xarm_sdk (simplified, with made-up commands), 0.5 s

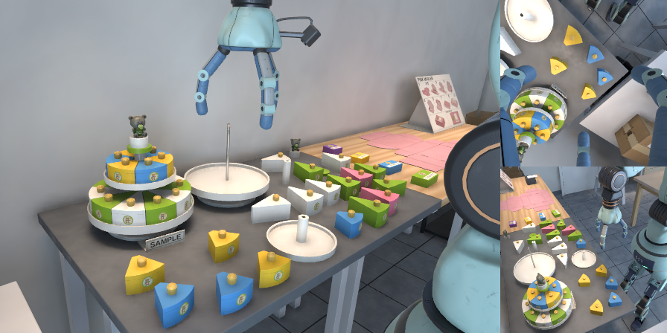R 336 -49 335, -1 1 -100, 6 100 1, 124, tips 0 -70 147, 61 35 147, -61 35 147. Base. Camera 13 446 455, 50 -80 -34, -84 -55 5
arm.set_servo_cartesian([335.8, -49.0, 335.1, 179.5, -0.5, 176.6])
arm.set_gripper_position(741)
arm.move_thumb(0.0, -69.8, 146.8)
arm.move_index(60.6, 34.9, 147.0)
arm.move_middle(-60.6, 34.9, 147.0)
base.move(0.0, 0.0, 0.0)

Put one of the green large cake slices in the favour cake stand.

arm.set_servo_cartesian([312.6, -119.5, 296.8, 179.6, -0.5, 157.8])
arm.set_gripper_position(535)
arm.move_thumb(0.0, -57.3, 146.6)
arm.move_index(42.1, 24.4, 146.7)
arm.move_middle(-42.1, 24.4, 146.7)
